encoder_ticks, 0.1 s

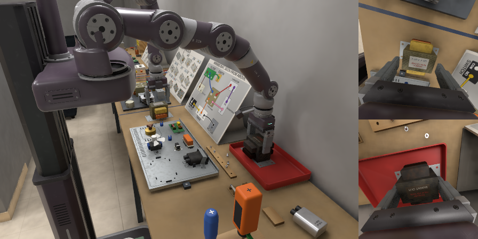R joints -5 97 -6 47 0 42 5, 583 -144 42, 0 0 -100, 0 100 0, 90. L joints 32 41 56 83 -34 0 -85, 312 346 73, 0 0 -100, 100 5 0, 94. Torso joints 920. Base. Camera 48 -836 568, 27 85 -45, 95 -32 -3
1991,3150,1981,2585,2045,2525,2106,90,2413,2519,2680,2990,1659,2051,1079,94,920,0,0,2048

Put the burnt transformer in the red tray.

1990,3165,1980,2570,2045,2529,2106,94,2415,2562,2684,2943,1656,2051,1080,94,920,0,0,2048
